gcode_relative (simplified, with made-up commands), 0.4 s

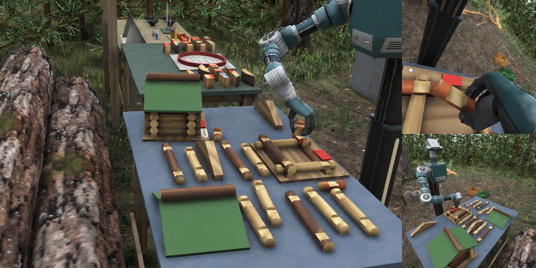R 324 56 122, 0 0 -100, -88 47 0, 28, tips 15 25 124, 22 67 126, 4 68 126, -13 60 122, -28 62 110. Base. Camera 1070 1497 789, -22 -89 -41, -97 23 4

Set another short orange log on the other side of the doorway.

G91 G1 X-34.5 Y82.8 Z-13.3 A0.1 B0.0 C16.4 S13.3
